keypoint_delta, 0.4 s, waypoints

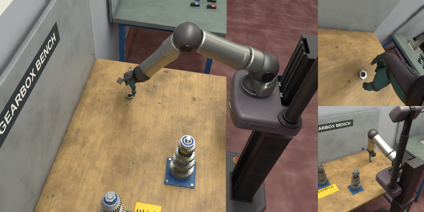R -71 1171 1102, 0 100 0, -47 0 88, 43, tips 15 7 125, 15 87 125, 6 44 74, -10 40 66, -21 39 60. Base. Camera 1236, 5 76 65, 100 -6 0

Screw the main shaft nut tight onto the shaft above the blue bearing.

R500520500498500506502500494t500504500i500494500m500500500r500500499l500500498 B500500500
